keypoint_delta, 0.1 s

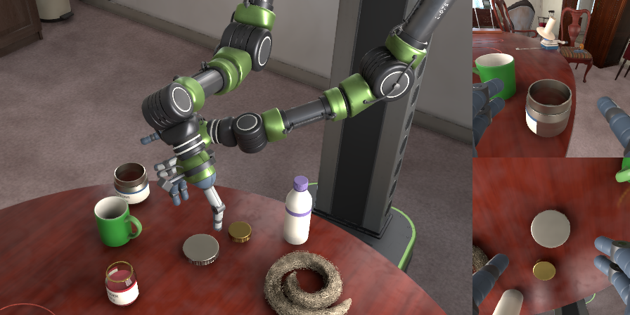R -79 821 832, 0 100 0, -71 0 70, 95, tips 0 -57 145, 12 55 146, -12 56 147. L -196 844 1042, -90 21 -39, -40 0 92, 104, tips 0 61 146, 12 -60 147, -12 -60 147. Camera 950, 0 63 77, 100 0 0

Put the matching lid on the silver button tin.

R500529499503500498497500504t500499500i500501500m500500500 L500529501498500503501500495t500500500i500500500m500500500
